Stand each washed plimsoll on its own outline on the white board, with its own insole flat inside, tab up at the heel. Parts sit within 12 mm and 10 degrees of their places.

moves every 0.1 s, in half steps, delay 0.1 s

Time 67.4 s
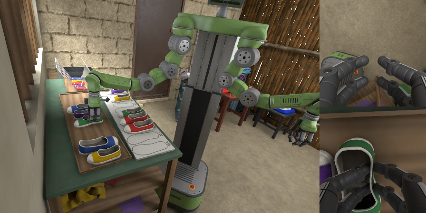C526 R418648481498600491551493414000t519493646i518507646m482506646r482493646e489591518 L701621440501600500490500401012t518515647i518486647m482486647r482514647e644583487

R502480502
R500460500t500525485
R500434500
R503418504
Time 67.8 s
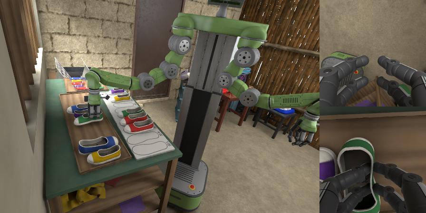C526 R418640481498600491551493414000t519494646i518507646m482506646r482494646e489589517 L701621440501600500490500401012t518515647i518486647m482486647r482514647e644583487

R510426510
R518448521
R534472540
R550490558500502498500
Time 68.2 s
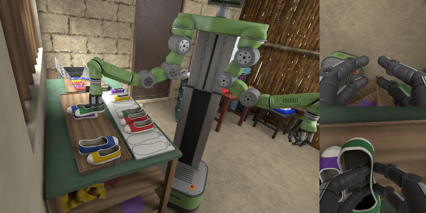C526 R420629484498600491551493414000t519494646i518507646m482506646r482494646e489586518 L701621440501600500490500401012t518515647i518486647m482486647r482514647e644583487

R565498573
R573500582502504500500
R576500587502504500500
R576500587
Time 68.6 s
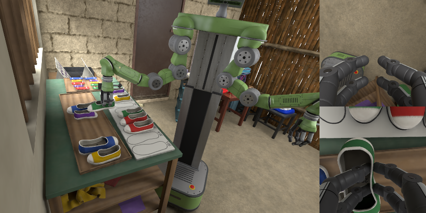C526 R434628500498600491549493413000t519494646i518507646m482506646r482494646e503591527 L701621441501600500490500401012t518515647i518486647m482486647r482514647e644583487

R573500586502502498500e581500537
R569502584502504498500e579494532
R565502585
R565504585502504498500
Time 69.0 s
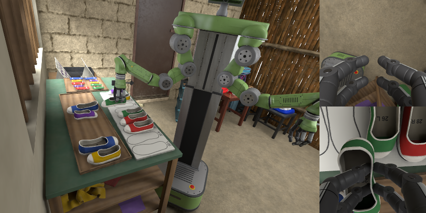C526 R449628518497600491547493412000t519494646i518507646m482506646r482494646e520592535 L701621440501600500490500401012t518515647i518486647m482486647r482514647e644582487

R566504579
R564502567500502500500
R552502549
R536502530
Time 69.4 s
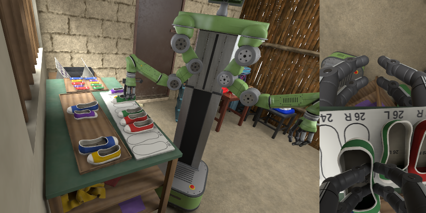C526 R464629534497599490546493411000t519494646i518507646m482506646r482494646e539591537 L701621441501600500490500401012t518515647i518486647m482486647r482514647e644582487

R517502515
hold
hold
hold
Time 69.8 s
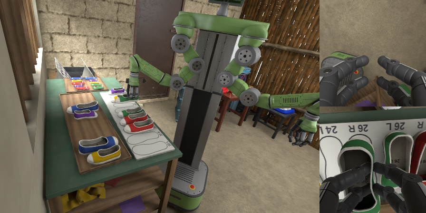C526 R466629535497600491546493411000t519494646i518507646m482506646r482494646e541591537 L701621440500600500490500401012t518515647i518486647m482486647r482514647e644582487

R500500502502502500500
hold
R500508500500500500500
R500524500500498500500
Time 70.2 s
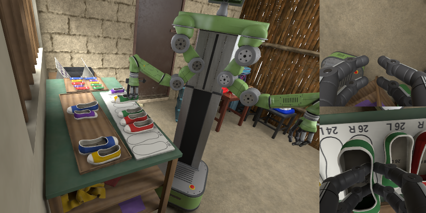C526 R466630535498600491545493411000t519494646i518507646m482506646r482494646e541591537 L701621440500600500490500401012t518515647i518486647m482486647r482514647e644582487

R500540500
R500552500e508536500
R500554500500498502500
R500550500
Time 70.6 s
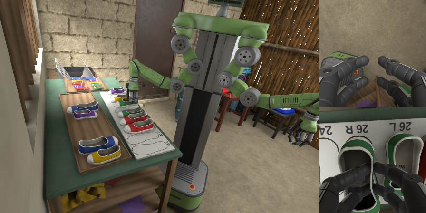C526 R467640535498600492546494412000t519494646i518507646m482506646r482494646e542598537 L701622441500600500490500401012t518515647i518486647m482486647r482514647e644583487

R500538500
R500528502
R500516502t500513493i500480489m500481489r500520489
R500510502t500499500i500499500m500499500r500501500
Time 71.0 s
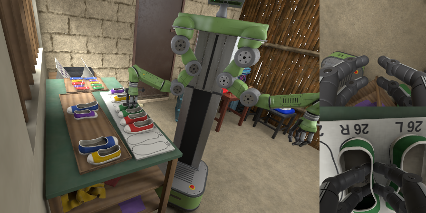C526 R467647535497600492546494412000t519494646i518507646m482506646r482493646e543600537 L701621440500600500490500401012t518515647i518486647m482486647r482514647e645583487

Ri500501500m500501500r500499500
Rt500499500i500501500m500501500r500499500
Rt500499499i500502499m500502499r500499499
R500502500t500498499i500502499m500502499r500499499
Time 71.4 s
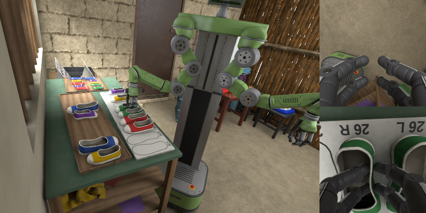C526 R467647535497600492546494412002t519491646i518509646m482508646r482491647e543600537 L701621441500600500490500401012t518515647i518486647m482486647r482514647e645583487

Rt500495500i500505500m500506500r500495500
Ri500505501r500494500
Rm500504501r500496500
R500492500
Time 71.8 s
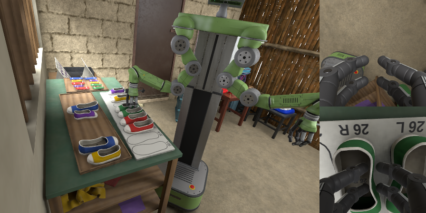C526 R467647535497600492546494412012t519486646i518514646m482513646r482486646e543600537 L701621440500600500490500401012t518515647i518486647m482486647r482514647e645583487

R500480500502500498500
R498460500506500497500
R498442500506500499500
R491440498506496499500
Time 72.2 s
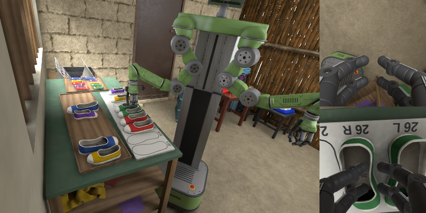C526 R466639535498600495546496411012t519486646i518514647m482514646r482485646e542597537 L701621440500600500490500401012t518515647i518486647m482486647r482514647e645583487

R478452490507488497500
R457470478507474497500
R438488463506456499500
R433498450502440500500
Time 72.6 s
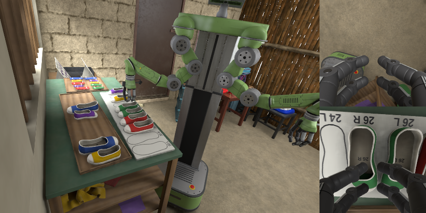C526 R458632530500600500562500422012t519486646i518514647m482514646r482485646e531592537 L701621441500600500490500401012t518515647i518486647m482486647r482514647e645583487

R439500438500428500500
R448500433498422502500
R452500428498420502500
R453500426500420500500
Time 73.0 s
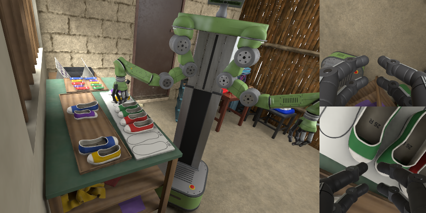C526 R448632518501600500592500460012t519486646i518514647m482514646r482485646e521590535 L701621440500600500490500401012t518515647i518486647m482486647r482514647e645583487

R450500422500420500500
R450500418500422500500
R453500413500422500500
R460498410500420502500
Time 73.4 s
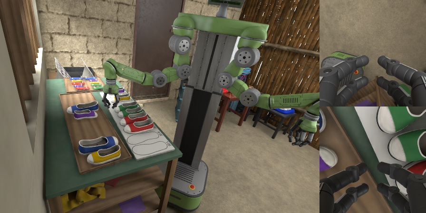C526 R437632501501600502598498517013t519486646i518514647m482514646r482485646e508586528 L701621440500600500490500401012t518515647i518486647m482486647r482514647e645583487

R468500408500420502500
R474500407500420502500
R478498405498420502500
R485498403498420502500
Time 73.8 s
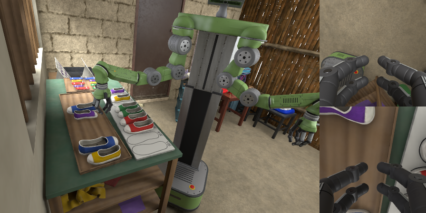C526 R430632481500600504572497569013t519486646i518514647m482514646r482485646e498580517 L701621440501600500490500401012t518515647i518486647m482486647r482514647e645583487

R492500404500420502500
R498500405501420504500
R504500402499420504500
R510502402498420502500
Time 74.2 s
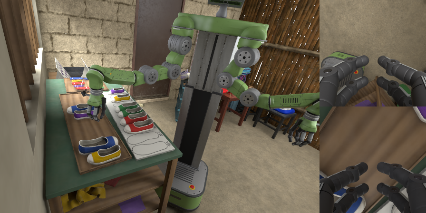C526 R429632460496600505521496598013t519486646i518514647m482514646r482485646e492575506 L701621440501600500490500401012t518515647i518486647m482486647r482514647e645583487

R516502403498420502500
R517500409496426503500
R517500419496434503500
R517500440498448502500
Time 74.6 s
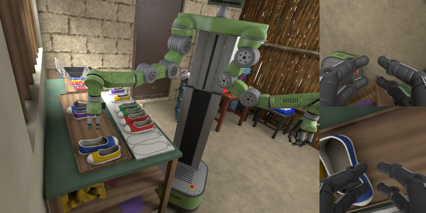C526 R432632439494600502466496594013t519486646i518514647m482514646r482485646e490569494 L701621440501600500490500401012t518515647i518486647m482486647r482514647e644583487

R513502461498464502500
R506500480498480500500
R503500493
R500500500498498500500
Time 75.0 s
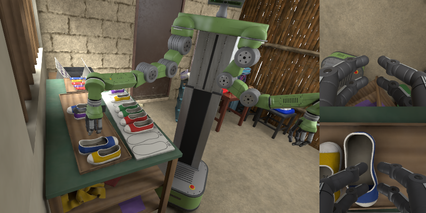C526 R434633431493600500445496583013t519486646i518514647m482514646r482485646e490567489 L701621440500600500490500401012t518515647i518486647m482486647r482514647e644583487

hold
R500498502
R501506504
R501520506
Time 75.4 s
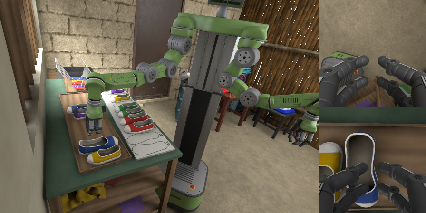C526 R434633431492600499444496583013t519486646i518514647m482514646r482485646e490567489 L701621440500600500490500401012t518515647i518486647m482486647r482514647e644583487

R499534506500502500500
R499544504
R499546504
R501540504498500500500
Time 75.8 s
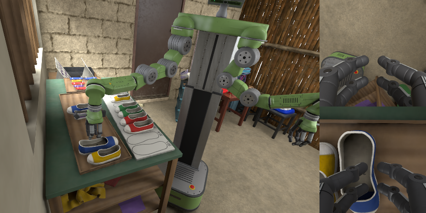C526 R434641432493600500445496583013t519486646i518514647m482514646r482485646e490569489 L701621440500600500490500401012t518515647i518486647m482486647r482514647e645583487

R500530502t500504500i500495500m500496500r500504500
R502522502
R500510502t500504500i500495500m500495500
Rt500504500i500495500m500495500r500504500
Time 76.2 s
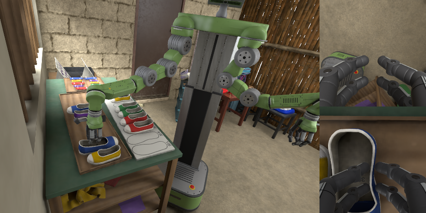C526 R434647432493600499445497583006t519489646i518511647m482511646r482488646e490572489 L701621440501600500490500401012t518515647i518486647m482486647r482514647e644583487

Rt500504501i500500499m500495500r500504501
Rt500499501i500501500m500495500
Rt500504498i500491497m500493497r500506497
Rt500514492i500476489m500479488r500520489
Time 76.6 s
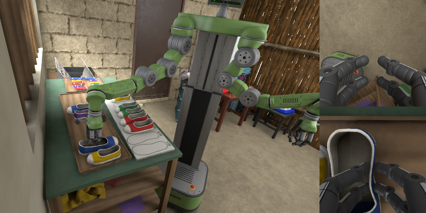C526 R433647432492600499445497583002t519491647i518510647m482507647r482491647e490572489 L701621440500600500490500401012t518515647i518486647m482486647r482514647e644583487

Rt500524486i500465478m500467477r500533478
Rt500526484i500464475m500465475r500536475
hold
hold
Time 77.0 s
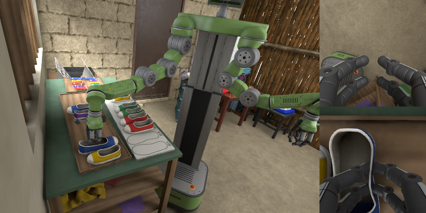C526 R433648432492600499445497583000t519493646i518506646m482504645r482492646e490572489 L701621440501600500490500401012t518515647i518486647m482486647r482514647e644583487

Rm500467477
hold
R500496502
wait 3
R502480502
R502460502
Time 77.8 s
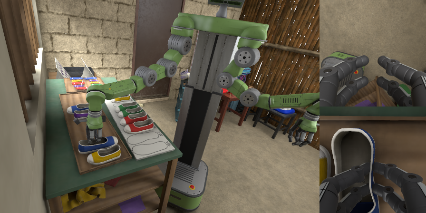C526 R433647432492600499445497583000t519493646i518506646m482505645r482492646e490572489 L701621440501600500490500401012t518515647i518486647m482486647r482514647e645583487

R500434502
R503418504500502500500
R507426505500508500500
R516448507500518500500
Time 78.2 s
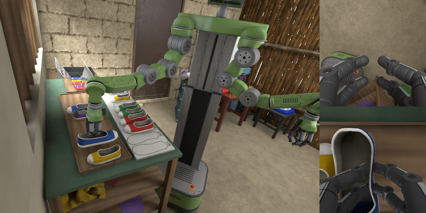C526 R434633432492600498446497584000t519493645i518506646m482505645r482492646e491568490 L701621440501600500490500401012t518515647i518486647m482486647r482514647e644583487

R529474511502536498500e517492505 Le500502500
R541490514502552498500e524504510
R550498519500564500500
R559500521500574500500
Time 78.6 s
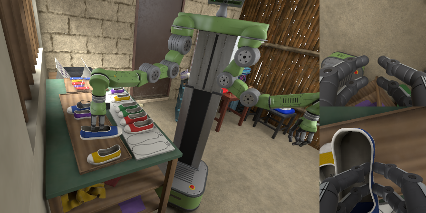C526 R440628434492600501473497596000t519493645i518506646m482505645r482492646e497570493 L701621440501600500490500401012t518515647i518486647m482486647r482514647e645583487

R561498523500578500500
R561498523500578500500
R559498523502578498500
R559500521502578498500t499524485i500464474r500534476
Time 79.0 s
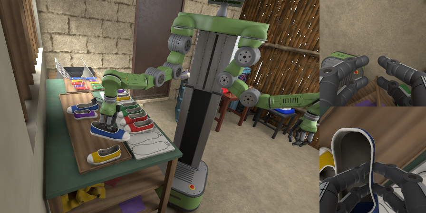C526 R452628439492600504523497597000t519493645i518506646m482505645r482492646e503575497 L701621440501600500490500401012t518515647i518486647m482486647r482514647e645583487

R559500521502576500500
R561500523502578500500
R559498523500578500500
R559498521500578498500
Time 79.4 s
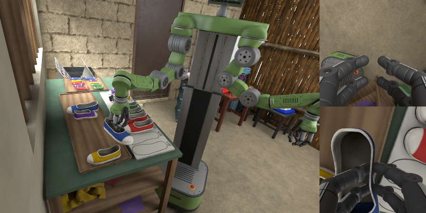C526 R467628444497600508578497563000t518493645i518506645m482505645r482492645e512580502 L701621440501600500490500401012t518515647i518486647m482486647r482514647e645583487

R559500521500578498500
R559500521502578498500
R559500523502578498500
R559498523502576500500
